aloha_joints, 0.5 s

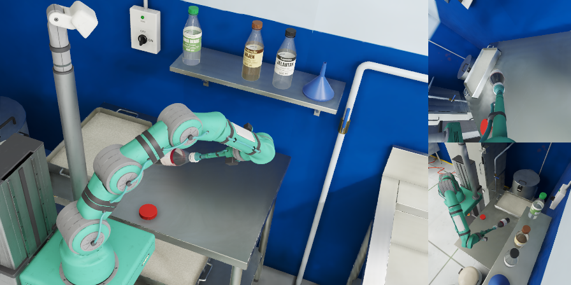R joints -55 35 22 73 19 100 61, 172 564 129, -80 17 -57, 55 59 -59, 0. Torso joints 582. Camera 664 -753 1365, -24 73 -64, 93 36 6
[-0.963, 0.616, 0.381, 1.268, 0.331, 1.739, 1.062, 0.00, 0.582]

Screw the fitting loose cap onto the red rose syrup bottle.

[-0.990, 0.528, 0.351, 1.289, 0.240, 1.678, 1.197, 0.00, 0.582]
